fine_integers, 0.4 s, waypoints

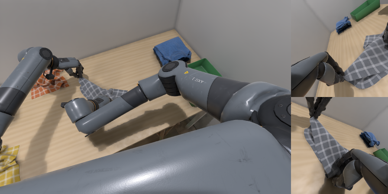R 420 126 20, -8 7 -99, 77 -63 -10, 34, tips 17 21 124, 26 72 124, 6 72 124, -15 72 121. L 629 216 71, 0 0 -100, -48 88 0, 0, tips 14 -38 124, 24 -50 125, 6 -51 125, -13 -48 121. Base. Camera 111 -17 662, 44 -12 -89, -26 -96 0
42012,12553,2026,-27569,-12991,602,3435,1665,2102,12398,2579,7171,12421,560,7203,12439,-1481,7197,12135,62852,21626,7119,7773,-30411,-26,0,1354,-3843,12419,2370,-4973,12465,560,-5142,12512,-1263,-4782,12123,0,0,0

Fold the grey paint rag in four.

41993,12598,1909,-27566,-12992,598,3532,1579,2086,12320,2577,7177,12419,560,7212,12468,-1476,7133,12126,62838,21648,7120,7771,-30411,-24,0,2086,-7003,11053,2191,-3316,11744,560,-4155,11986,-1217,-4781,12123,0,0,-7
